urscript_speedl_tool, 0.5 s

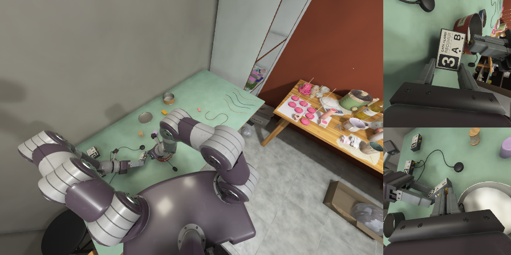R -268 758 317, -71 69 14, 48 34 81, 8. L -326 792 258, 68 66 31, 72 -68 -12, 54. Base. Camera 843, 0 83 56, 100 0 0

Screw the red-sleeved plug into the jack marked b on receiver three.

speedl(in_tool([0.001, 0.001, 0.000, 0.01, 0.00, -0.43]), a=5) # right
rq_move(255) # right
speedl(in_tool([0.000, 0.000, 0.000, 0.00, 0.00, 0.00]), a=5) # left
rq_move(134) # left
set_base([0.000, 0.000, 0.000])
